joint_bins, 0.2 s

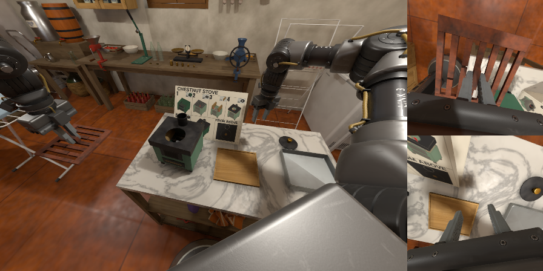R joints 122 54 -130 91 -77 18 -52, 511 -491 211, -1 1 -100, -9 -100 -1, 50. L joints 124 23 -127 83 -72 34 20, 593 263 292, 0 0 -100, 82 -58 0, 12. Torso joints 779. Base. Head -23 46. Camera 126 -31 636, 64 -27 -72, -38 -92 0

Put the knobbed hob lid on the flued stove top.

126 143 124 118 127 121 128 115 128 128 128 128 128 128 128 0 128 128 128 128 128 128
